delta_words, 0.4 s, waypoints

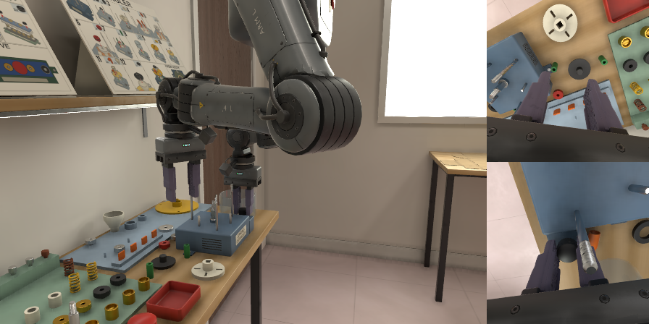R -4 320 967, 0 100 0, -95 0 32, 25. L -134 211 754, -1 100 0, -80 0 -60, 44. Base. Camera 383, 0 19 98, 100 1 0

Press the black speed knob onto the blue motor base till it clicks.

R down 16 tipaway 0 close 25 L right 0 B500500500
